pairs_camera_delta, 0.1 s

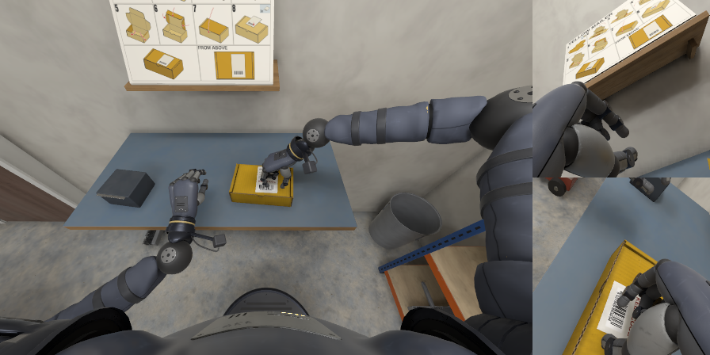R 28 24 600, 3 68 73, -99 -7 10, 21, tips 15 22 124, 15 73 126, 6 43 75, -10 40 66, -21 39 59. L -186 1 541, 8 -43 90, 10 90 42, 5, tips 15 -33 124, 16 -61 125, 6 -44 74, -10 -40 66, -22 -39 59. Base. Head 0 52. Camera 1434, 0 -62 -79

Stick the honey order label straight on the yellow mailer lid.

R: position x=+25 y=-13 z=-22 rotation rx=+5.5 ry=+0.0 rz=+0.0 grip=-1 thumb thumb_x=+0 thumb_y=+0 thumb_z=+0 index index_x=+0 index_y=+0 index_z=+0 middle middle_x=+0 middle_y=+0 middle_z=+0 ring ring_x=+0 ring_y=+0 ring_z=+0 little little_x=+0 little_y=+0 little_z=-1 | L: position x=+0 y=+0 z=-1 grip=-1 thumb thumb_x=+0 thumb_y=+0 thumb_z=+0 index index_x=+0 index_y=+0 index_z=+0 middle middle_x=+0 middle_y=+0 middle_z=+0 ring ring_x=+0 ring_y=+0 ring_z=+0 little little_x=+0 little_y=+0 little_z=+0 | base forward=+0 left=+0 turn_left=+0.0 | head pan=+0.1 tilt=+0.0
